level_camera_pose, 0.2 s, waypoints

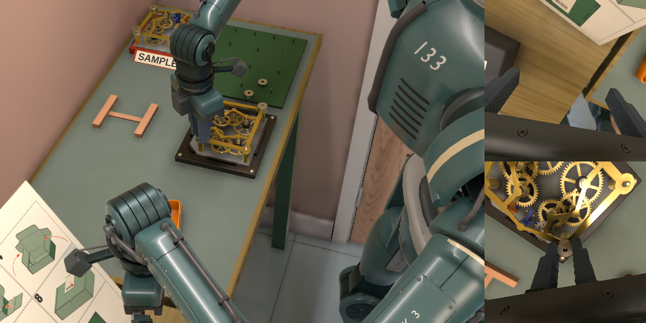R -68 874 886, 3 100 1, 58 -1 -81, 18. L -113 803 464, 0 100 0, 3 0 100, 110. Base. Camera 940, 1 73 68, 100 -1 0
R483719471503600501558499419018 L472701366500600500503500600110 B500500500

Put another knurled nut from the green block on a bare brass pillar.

R483719471503600500514499401000
